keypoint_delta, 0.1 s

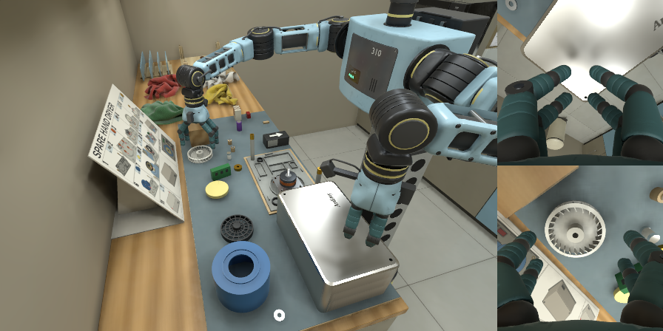R -187 504 786, -1 100 -9, 97 -1 -24, 95, tips 19 -56 131, 19 55 131, -19 55 131, -19 -55 131. L 194 397 311, 0 100 0, 50 0 87, 19, tips 19 18 131, 19 -18 131, -19 -17 131, -19 17 131. Base. Camera 1440, -2 62 79, 100 3 0

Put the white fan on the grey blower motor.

R495528503492498503500500499t500500500i500500500m500500500r500500500 L500500500498500496503500504t500500500i500500500m500500500r500500500 B500500500
